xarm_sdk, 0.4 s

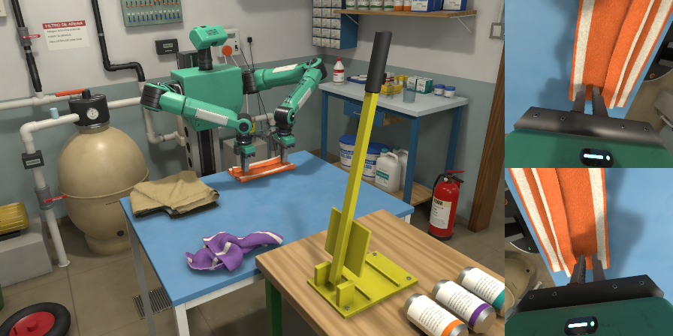R 589 -73 872, -7 0 -100, 100 0 -7, 13. L 597 121 871, -7 0 -100, -100 0 7, 13. Base. Camera 2032 -775 1586, -81 42 -41, 48 88 -5
right.set_servo_cartesian([589.5, -72.8, 871.6, -175.9, 0.0, 89.8])
right.set_gripper_position(102)
left.set_servo_cartesian([596.7, 121.3, 871.0, 176.2, 0.3, -90.1])
left.set_gripper_position(102)
base.move(0.0, 0.0, 0.0)

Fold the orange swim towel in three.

right.set_servo_cartesian([590.7, -72.3, 846.7, -174.8, 0.0, 89.7])
left.set_servo_cartesian([598.2, 122.4, 845.6, 175.4, 0.2, -90.1])
base.move(-0.2, 0.0, 0.0)
